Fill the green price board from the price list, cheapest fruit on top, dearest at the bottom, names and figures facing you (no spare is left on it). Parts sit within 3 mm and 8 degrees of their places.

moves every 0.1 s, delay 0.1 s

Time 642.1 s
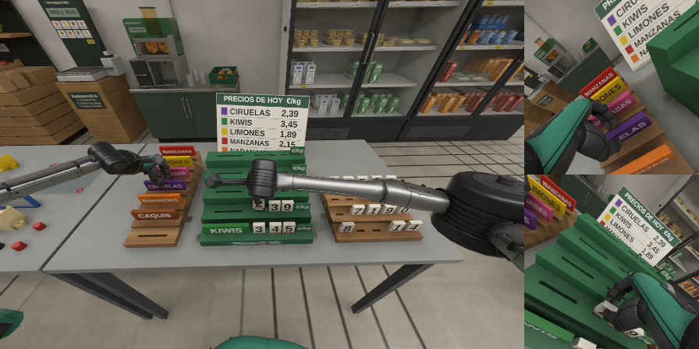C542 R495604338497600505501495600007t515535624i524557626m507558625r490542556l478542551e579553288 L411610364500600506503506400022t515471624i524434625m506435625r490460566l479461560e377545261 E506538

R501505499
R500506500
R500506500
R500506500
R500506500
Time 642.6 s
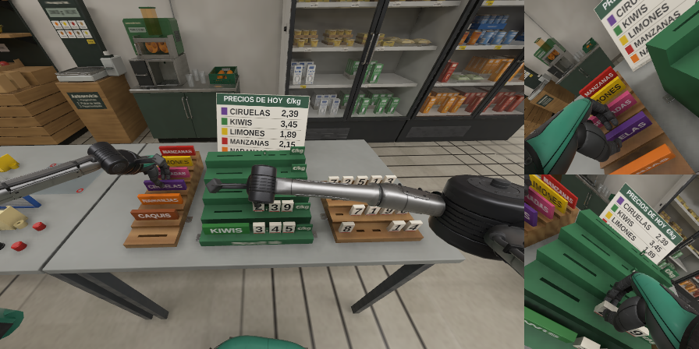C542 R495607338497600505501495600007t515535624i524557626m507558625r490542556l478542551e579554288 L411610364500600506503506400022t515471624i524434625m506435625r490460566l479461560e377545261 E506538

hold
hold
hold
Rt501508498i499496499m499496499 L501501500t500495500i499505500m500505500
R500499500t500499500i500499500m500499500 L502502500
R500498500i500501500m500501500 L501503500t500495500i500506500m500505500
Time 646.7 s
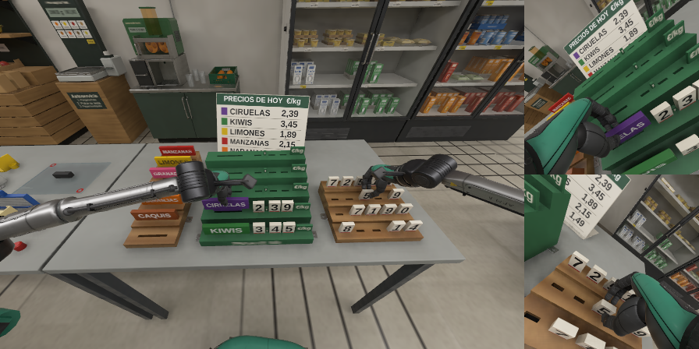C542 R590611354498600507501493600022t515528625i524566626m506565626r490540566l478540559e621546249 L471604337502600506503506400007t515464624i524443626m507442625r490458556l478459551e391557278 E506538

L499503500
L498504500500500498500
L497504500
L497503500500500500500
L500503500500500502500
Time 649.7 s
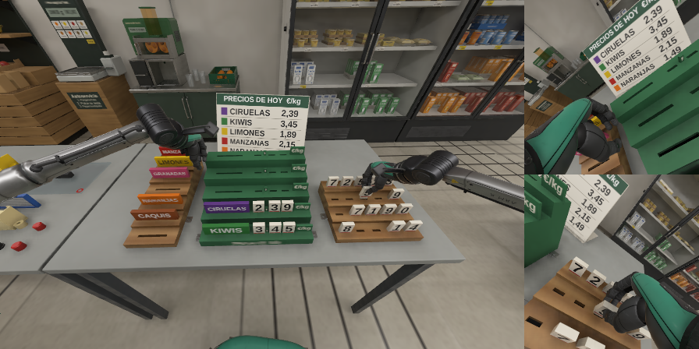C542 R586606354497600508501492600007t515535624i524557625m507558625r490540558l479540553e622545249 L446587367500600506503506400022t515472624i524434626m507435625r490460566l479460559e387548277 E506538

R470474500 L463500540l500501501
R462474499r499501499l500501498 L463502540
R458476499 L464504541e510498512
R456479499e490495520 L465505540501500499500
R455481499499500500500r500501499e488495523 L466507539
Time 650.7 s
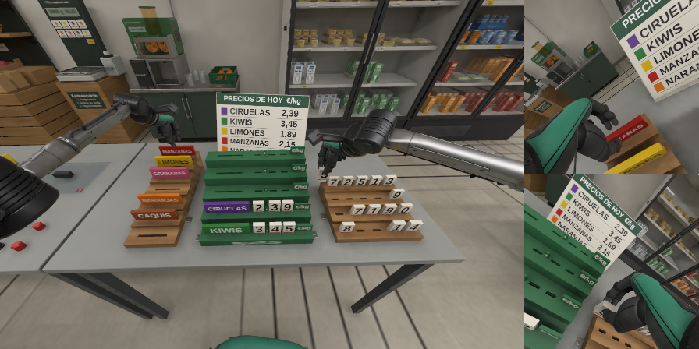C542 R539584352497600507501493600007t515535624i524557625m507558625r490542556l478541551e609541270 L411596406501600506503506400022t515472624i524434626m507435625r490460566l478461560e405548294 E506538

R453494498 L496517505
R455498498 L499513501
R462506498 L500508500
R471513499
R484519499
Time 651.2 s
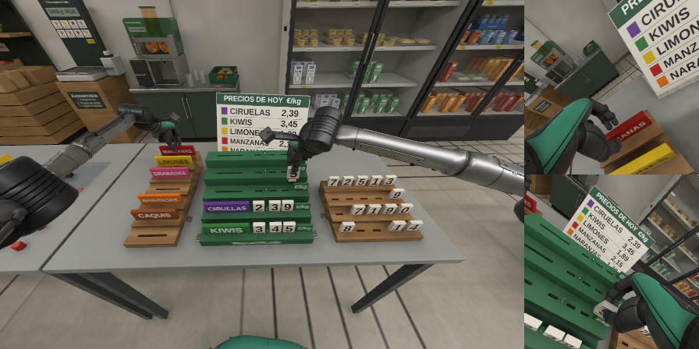C542 R519586352497600507501493600007t515535624i524557625m507558625r490542556l478541551e596543282 L411601406501600507503506400022t515472624i524434626m507435625r490460566l478461560e408550295 E506538

R495522499
R500518499
R500513499
R500507500
R500502500
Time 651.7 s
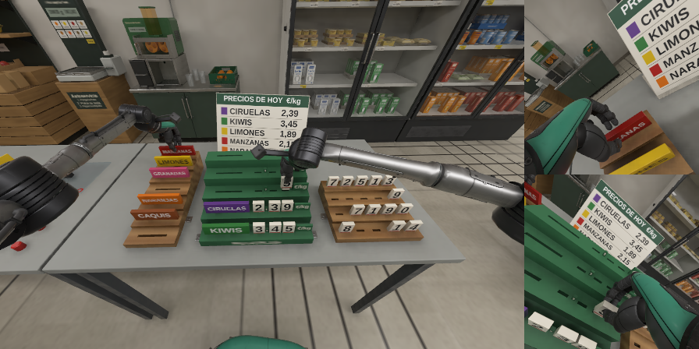C542 R518595352497600507501493600007t515535624i524557625m507558625r490542556l478541551e594546282 L411600406500600507503507400022t515472624i524434626m507435625r490460566l478461560e408550295 E506538

hold
hold
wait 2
L501500499
hold
hold
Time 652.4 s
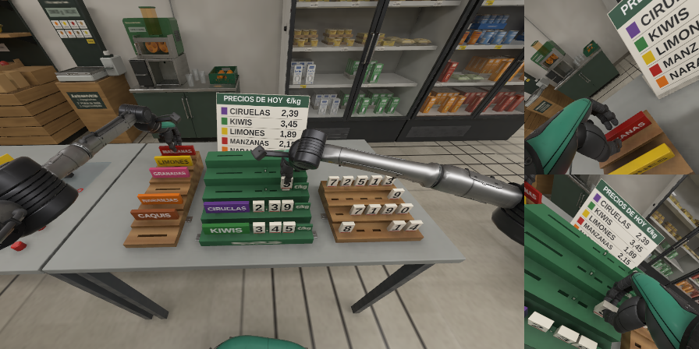C542 R518595352496600507501493600007t515535624i524557625m507558625r490542556l478541551e594546282 L411601406500600507503507400022t515472624i524434626m507435625r490460566l478461560e407550295 E506538

hold
R500499502499500500500
R500499503
R500501502499501501500
R500503501
R500504500500500500500
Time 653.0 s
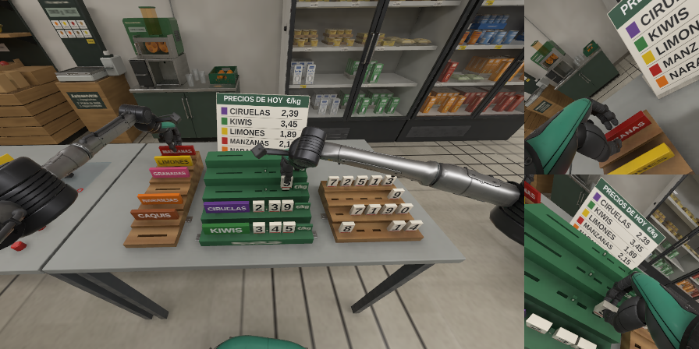C542 R518595353496600505502495600007t515535624i524557625m507558625r490542556l478541551e594546282 L411601406500600507503507400022t515472624i524434626m507435625r490460566l478461560e407550295 E506538

R500505499
R500506499
R500506499
R500506500
R500506500
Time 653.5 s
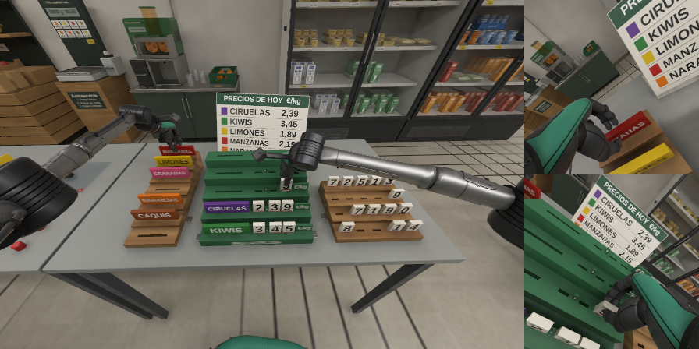C542 R518598352496600505502495600007t515535624i524557625m507558625r490542556l478541551e594548282 L411601406500600507503507400022t515472624i524434626m507435625r490460566l478461560e407550295 E506538

hold
R500501500
L500499500
hold
Rt502511497i498494498m499494498
R500500500t501504499i499498499m500498499
R500499500t500499500i500501500m500501500
R500497500t500499500m500501500
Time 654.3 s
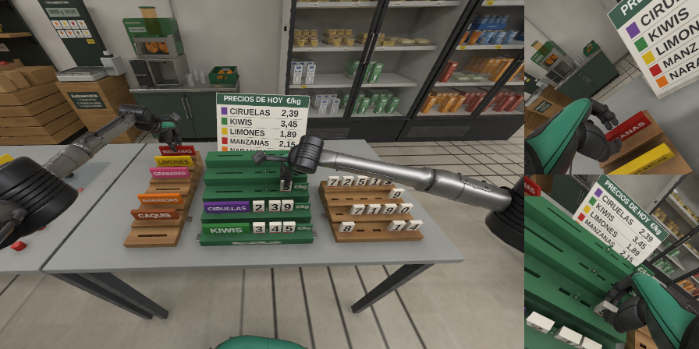C542 R518599353496600505502495600009t515534624i524558625m507558625r490542556l478541551e593548282 L411600406500600507503507400022t515472624i524434626m507435625r490460566l478461560e407550295 E506538

R500495500t500498500i500502500m500502500
R501491500t500498500i500502500m500502500
R502486500t500495500i500507500m500506500r500499501l500499501
R505480499t500496500i500506500r500497503
R512477497t500498500r500499506l500499504
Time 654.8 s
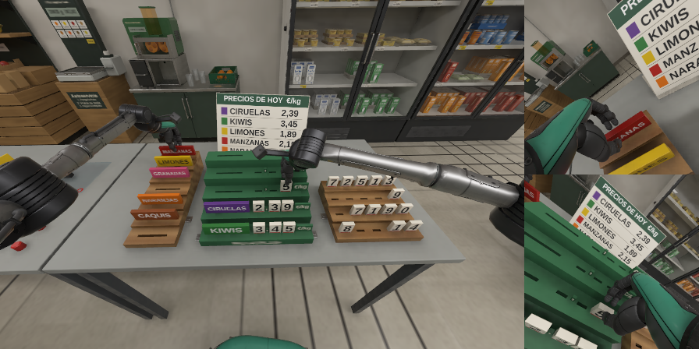C542 R519593352496600505502495600020t515529624i524564625m507564625r490541557l478541551e595545282 L411600406500600507503507400022t515472624i524434626m507435625r490460566l478461560e407550295 E506538

R526482495r500499505
R539491493l501499506
R546499492r500500502
R548504492r500500502l501499504
R548509492500500500500r500500502l500500502
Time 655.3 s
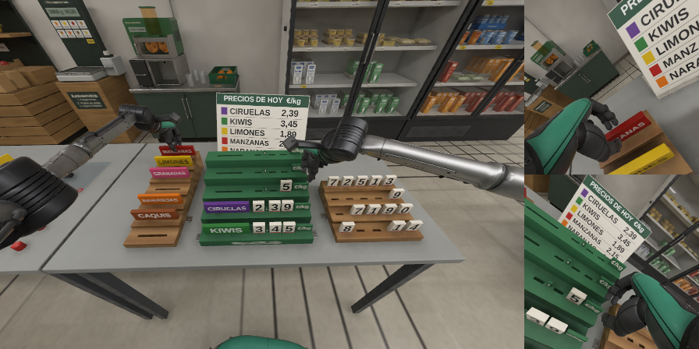C542 R539589349496600506502494600022t515529624i524565625m507565625r490540564l479539559e609543270 L411600406500600507503507400022t515472624i524434626m507435625r490460566l478461560e407550295 E506538

R547511491r500500502
R546513491
R546515491501500500500
R545517492
R545518492
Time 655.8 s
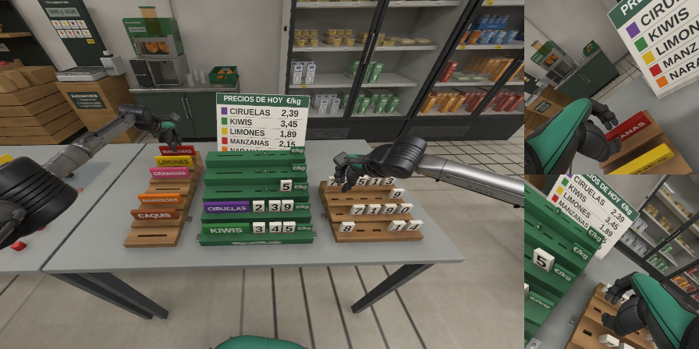C542 R564597345496600507502493600022t515529624i524565625m507565626r490540565l478539560e621543251 L411600406501600507503507400022t515472624i524434626m507435625r490460566l478461560e407550295 E506538

R543518492
R540519492
R534518493
R529518495
R522517496
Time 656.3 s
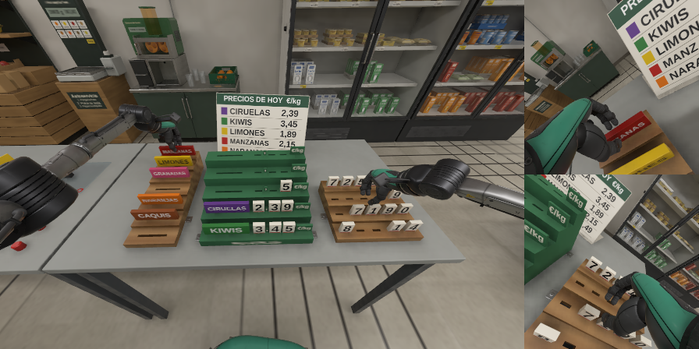C542 R585607341496600507502493600022t515529624i524565625m507565626r490540565l478539560e625543239 L411600406500600507503507400022t515472624i524434626m507435625r490460566l478461560e407550295 E506538

R516517496
R508514498
R502511500
R500506500
hold
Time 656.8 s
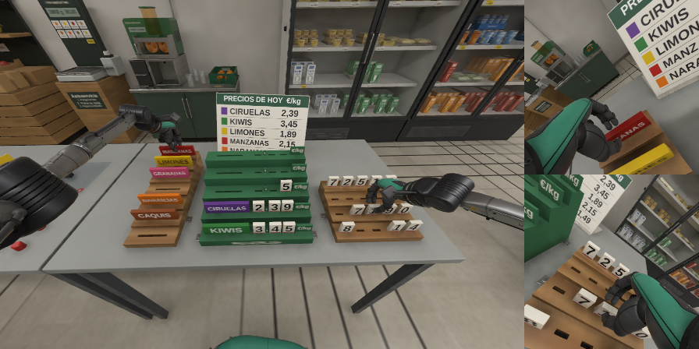C542 R589614340496600507502493600022t515529624i524565625m507565626r490540565l478539560e625544238 L411600406500600507503507400022t515472624i524434626m507435625r490460566l478461560e407550295 E506538

hold
hold
R500501500500499499500t500505500i500495500m500494500
R500502500
R500502500i500494500m500494500
R500502500t500504500i500494500m500494500
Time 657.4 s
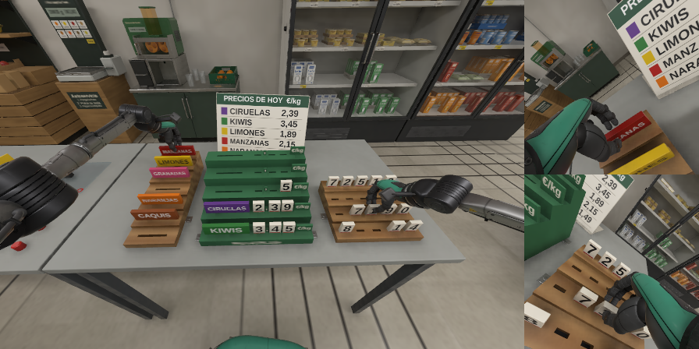C542 R589614340497600507501493600012t515533624i524560626m507560626r490540565l478539560e625544238 L411600406500600507503507400022t515472624i524434626m507435625r490460566l478461560e407550295 E506538

Rt500504500i500494500m500494500
Rt500499500m500499499
Rt501506498i499497499m499497498
Rt502513496i498496498m499495497r500501498l501500497
Rt502518494i498494497m499493497r500500497
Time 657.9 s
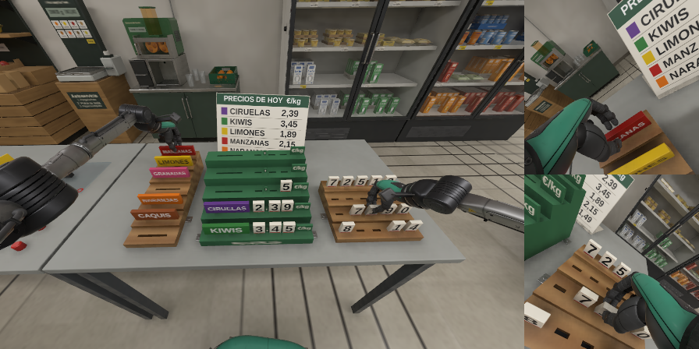C542 R589615340497600507501493600008t515534624i524557626m506557625r490540565l479539559e625544239 L411600406500600507503507400022t515472624i524434626m507435625r490460566l478461560e407550295 E506538

Rr500500497
R500498500i499492497m499492497r500500497l501500498
R501495500m500491496r500500497l501500498
R501488500r500500497l500500498
R500481500i498492497r500500497l500500498
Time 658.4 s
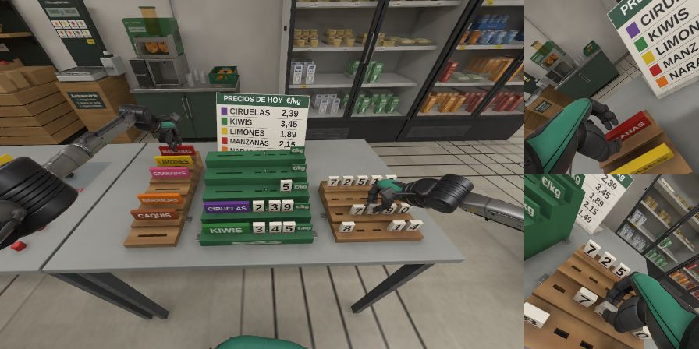C542 R589613340497600507501493600007t515535624i524557625m507557626r490540560l479539555e625544238 L411600406500600507503507400022t515472624i524434626m507435625r490460566l478461560e407550295 E506538

R495473501
R489467502r500501498l500501498
R477465504e499492508
R465465506e496494517
R457469507r500501499l500501499e493497524
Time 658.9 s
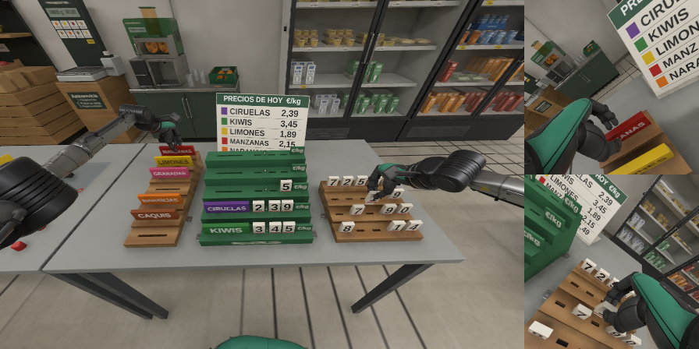C542 R580596342497600508501492600007t515535624i524557625m507557626r490541558l479540552e625540241 L411600406500600507503507400022t515472624i524434626m507435625r490460566l478461560e407550295 E506538

R454475507e491498528
R452480508
R450482508r499501499l500501499
R450484508500500501500
R449486507
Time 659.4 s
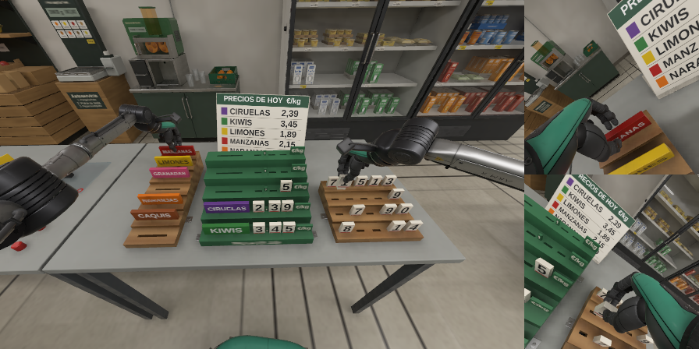C542 R554585346497600507501493600007t515535624i524557625m507557626r490542556l478542551e617540259 L411600406500600507503507400022t515472624i524434626m507435625r490460566l478461560e407550295 E506538

R449488507
R448490508
R448493508
R448495507
R450497507
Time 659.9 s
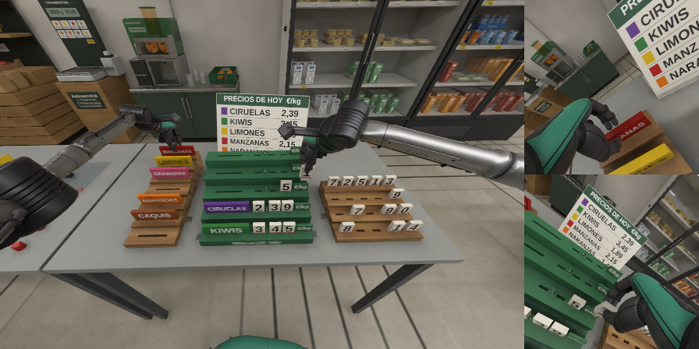C542 R525580350496600507501493600007t515535624i524557625m507557626r490542556l478542551e601540278 L411601406500600507503507400022t515472624i524434626m507435625r490460566l478461560e407550295 E506538

R453501507
R462509505
R473517503
R486523501
R496524500
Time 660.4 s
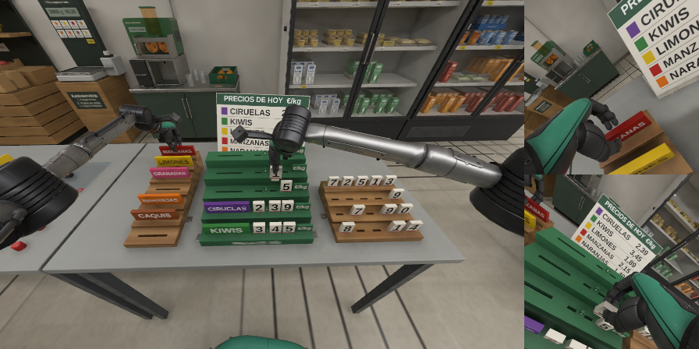C542 R507587352496600506501494600007t515535624i524557625m507557626r490542556l478542551e586543287 L411601406500600507503507400022t515472624i524434626m507435625r490460566l478461560e408550295 E506538

R500520499
R500514499
R500507499
hold
hold
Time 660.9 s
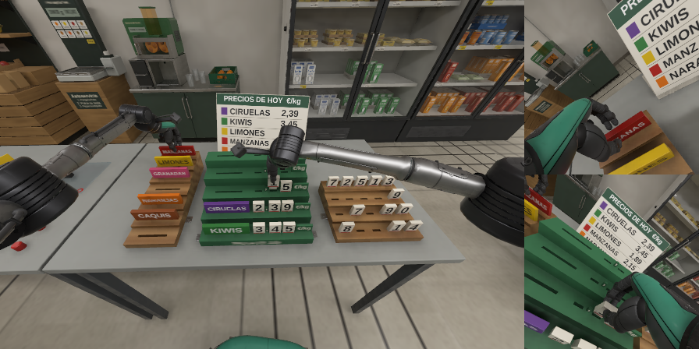C542 R507593352496600507501493600007t515535624i524557625m507557626r490542556l478542551e586546287 L411601406500600507503507400022t515472624i524434626m507435625r490460566l478461560e407550295 E506538

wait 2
R500501501499499498500
R500503501498498497500
R500504501
R500505500
R500505500
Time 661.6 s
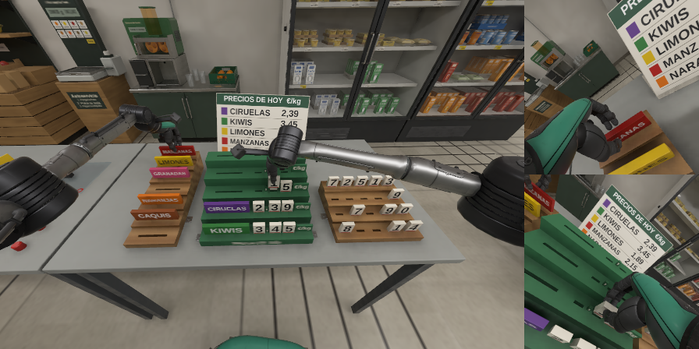C542 R507595353498600505499495600007t515535624i524557625m507557626r490542556l478542551e585546287 L411601406500600507503507400022t515472624i524434626m507435625r490460566l478461560e408550295 E506538

R500505500
R500505499
R500506499
R500506500
R500506500
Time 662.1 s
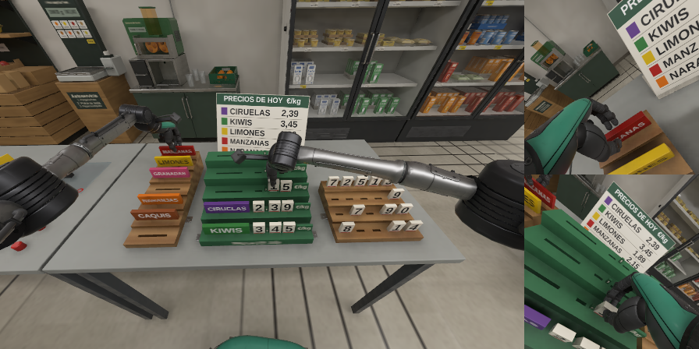C542 R507598353498600505499495600007t515535624i524557625m507557626r490542556l478542551e585547287 L411601406500600507503507400022t515472624i524434626m507435625r490460566l478461560e408550295 E506538

hold
R500501500
hold
hold
R500500500t500512496i499495498m499494497r500501500
R500499500t500504499i500498499m500498499r500501500
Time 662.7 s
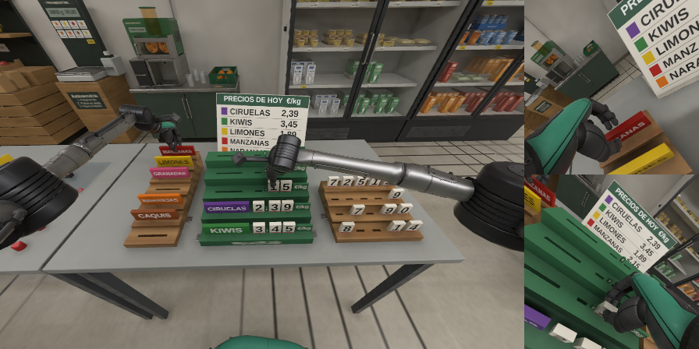C542 R507599353498600505499495600007t515535624i524557625m507557625r490542556l478542551e585547287 L411600406500600507503507400022t515472624i524434626m507435625r490460566l478461560e407550295 E506538

R500497500t500499500i500501500m500501500r500499500
R500495500t500499500i500501500m500501500r500499500
R500491500t500498500i500502500m500502500
R501486500t500498500i500502500m500502500
R505480501t500495500i500506500m500507500r500500501l500499501
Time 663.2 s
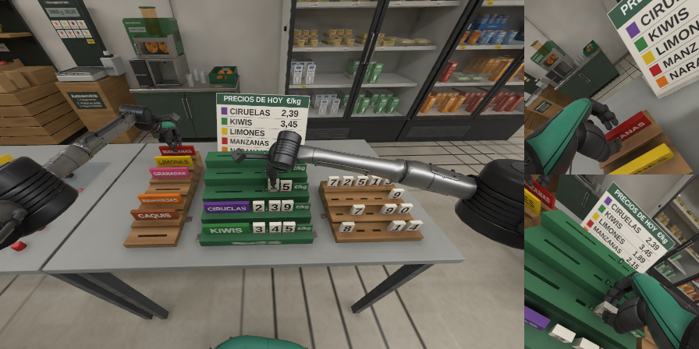C542 R507596353498600505499495600013t515532624i524559625m507559626r490542556l478542551e585546287 L411601406500600507503507400022t515472624i524434626m507435625r490460566l478461560e408550295 E506538

R511476502t500496500i500506500r500498503
R524478505t500498500m499504500r500499506l501498505
R536483508r500499504l501499503
R544490509l501499505
R547496510501500501500i499500500r500500502l500499504
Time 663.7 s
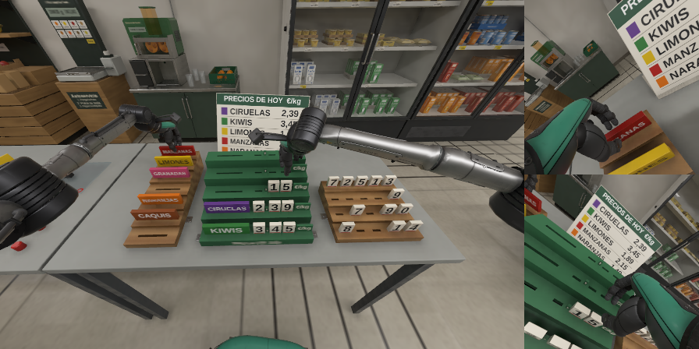C542 R522586356499600505499495600022t515528624i524565625m506565626r490540561l479540555e595541282 L411601406501600507503507400022t515472624i524434626m507435625r490460566l478461560e408550295 E506538

R547501510r500500502l500499504
R547504510r500500502
R547507510500501500500r500500502
R547509510r500500502
R546512510501501501500r500500502
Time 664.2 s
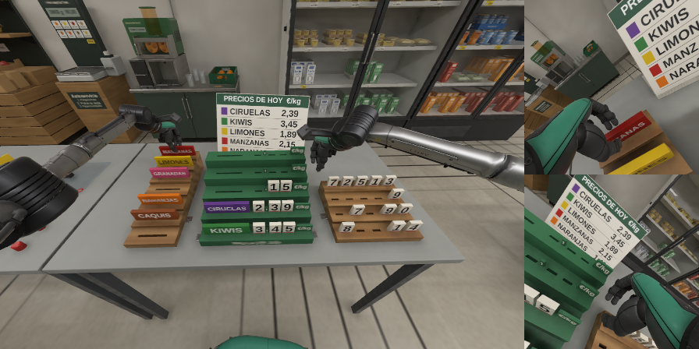C542 R548588362498600506500494600022t515528624i523565625m506565626r490540565l478539559e607542272 L411601406500600507503507400022t515472624i524434626m507435625r490460566l478461560e408550295 E506538

R545514509
R543516509
R539517508
R533518507
R527520506
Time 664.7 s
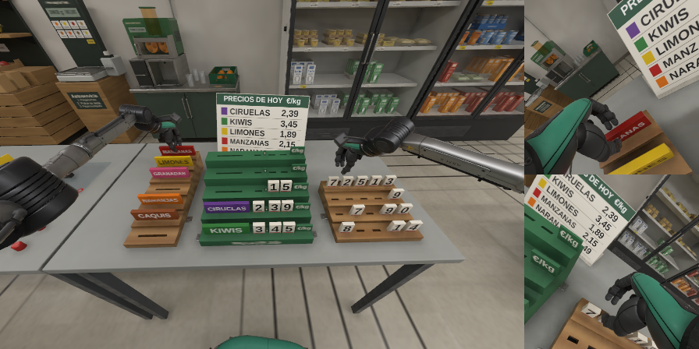C542 R570597367497600507500493600022t515528624i523565625m506565626r490540566l478539559e613544265 L411600406500600507503507400022t515472624i524434626m507435625r490460566l478461560e407550295 E506538

R520519504501500500500
R513518502
R507515501
R503511501
R501506500
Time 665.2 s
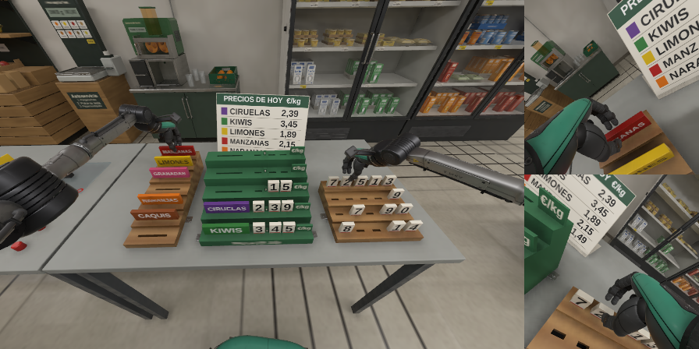C542 R576607368497600508501492600022t515528624i523565625m506565626r490540566l478539559e613547264 L411600406500600507503507400022t515472624i524434626m507435625r490460566l478461560e407550295 E506538

R500501500
hold
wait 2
R498502499t500503500i500497500m500496500
R497505498t500505500i500495500m500494500
R497505499t500505500i500495500m500494499
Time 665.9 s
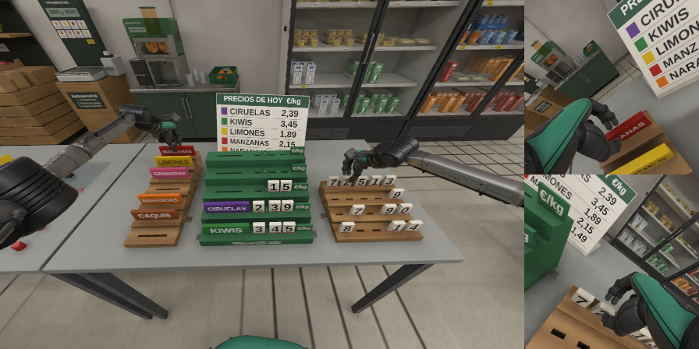C542 R576608368497600508501492600018t515530624i523564625m506563626r490540566l478539559e613548264 L411600406500600507503507400022t515472624i524434626m507435625r490460566l478461560e407550295 E506538

R499503499t500505500i500495500m500494499
R500502499t500504500i500495500m500494500
Rt500499500i500495500m500501500
Rt500504499i500498499m500499499
Rt501511496i499497498m500496497r500500498l501501498
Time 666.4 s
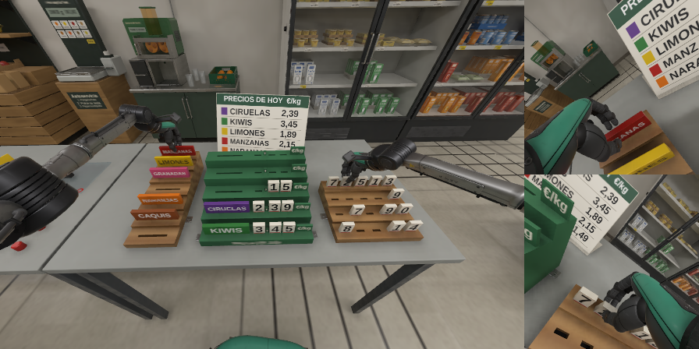C542 R576609368497600508501492600010t515533625i524557626m506558626r490540566l478539559e613548264 L411600406500600507503507400022t515472624i524434626m507435625r490460566l478461560e408550295 E506538

R500501500t502517494i499495497m500493497r500500497
Ri499493498m499493497r500500497l501500497
R500498500i499492498m499492497r500500497l501500498
R500495500r500500497l500500498
R500488500500501500500r500500497l500500498
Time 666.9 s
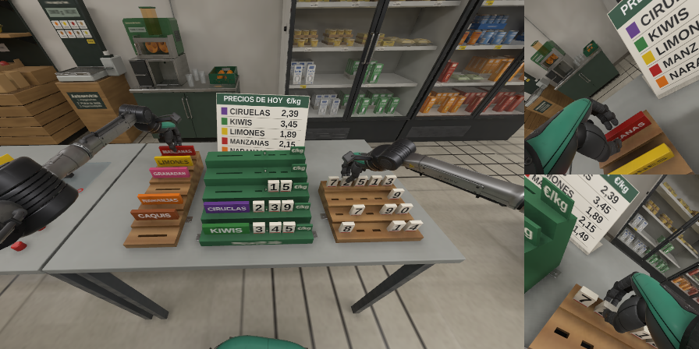C542 R575609368497600508501492600007t515536624i524558626m506558625r490540562l479539556e613548264 L411601406500600507503507400022t515472624i524434626m507435625r490460566l478461560e407550295 E506538

R500481500i498493497r500500497l500500498
R498473499
R493467498r500501497l500501498
R479466496
R465469494e495487509
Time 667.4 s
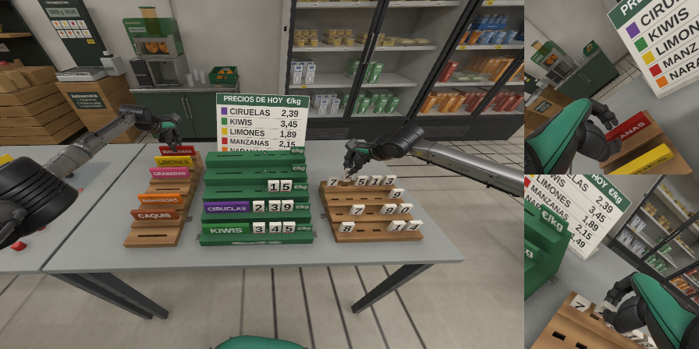C542 R571594367497600508501492600007t515535624i523558625m506557625r490541557l478540553e613543264 L411600406500600507503507400022t515472624i524434626m507435625r490460566l478461560e407550295 E506538

R457473493r500501499l500501499
R454478492
R452482491
R451485490r499501499l500501499
R450487490
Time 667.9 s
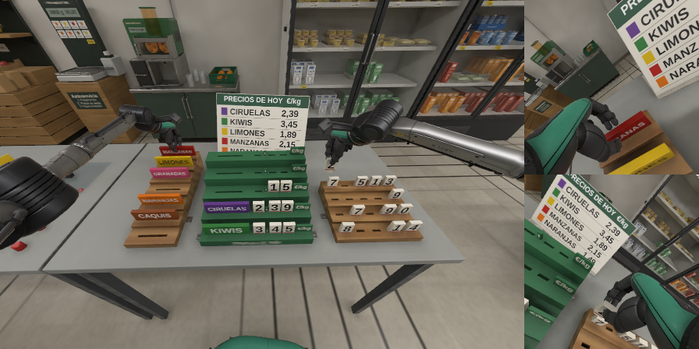C542 R549583363497600508501492600007t515535624i523558625m506557625r490542557l478541552e607540272 L411601406500600507503507400022t515472624i524434626m507435625r490460566l478461560e408550295 E506538

R450489490
R450491491
R449493490
R449495490
R449498490
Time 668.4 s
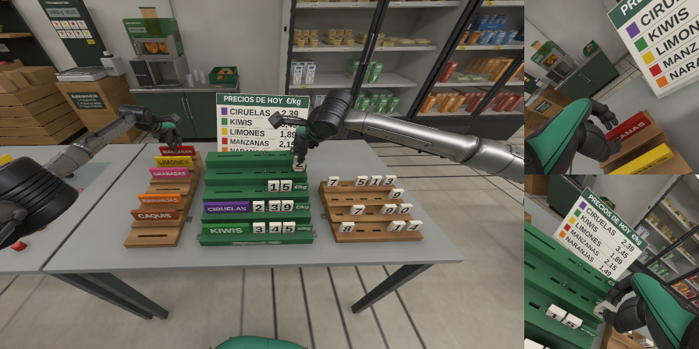C542 R521579357497600507501493600007t515535624i523558625m506557625r490542556l478542551e593538284 L411601406500600507503507400022t515472624i524434626m507435625r490460566l478461560e408550295 E506538

R451503491
R454508491
R462514492
R473520494
R486524497
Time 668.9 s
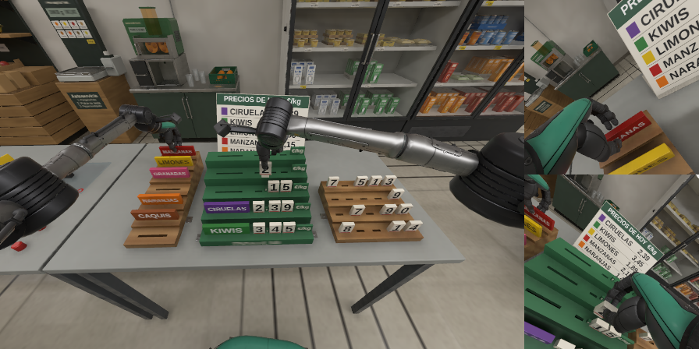C542 R498583353497600507501493600007t515535624i523558625m506557625r490542556l478542551e577540291 L411601406500600507503507400022t515472624i524434626m507435625r490460566l478461560e408550295 E506538

R495524499
R499519499
R500513499
R500507500
hold
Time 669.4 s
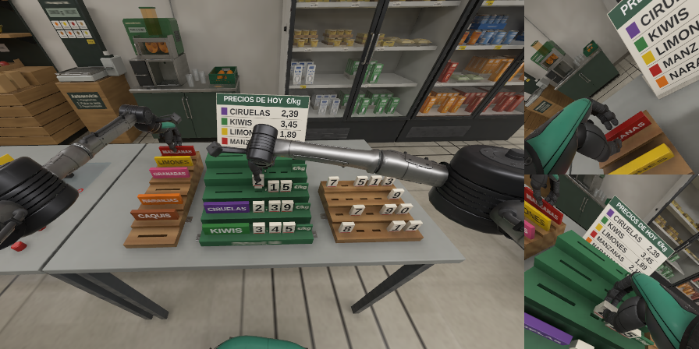C542 R495593352497600507501493600007t515535624i523558625m506557625r490542556l478542551e575544291 L411601406500600507503507400022t515472624i524434626m507435625r490460566l478461560e408550295 E506538

hold
hold
R500501499500497500500
R499503498500494500500
R500504498
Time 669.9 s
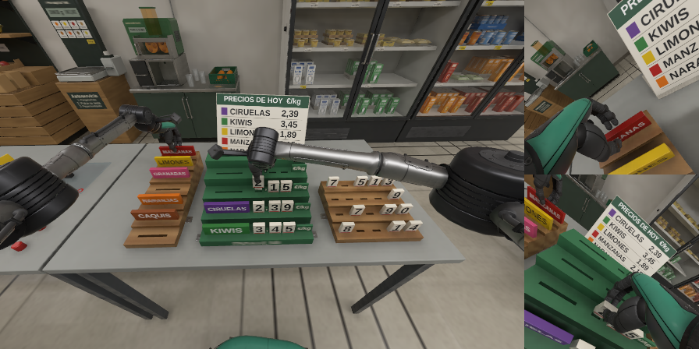C542 R495594352496600507497493600007t515535624i523558625m506557625r490542556l478542551e576544291 L411601406500600507503507400022t515472624i524434626m507435625r490460566l478461560e408550295 E506538

R500504499
R500504500
R500504500t501514495m500492496r500501500
R500505500
R500506500
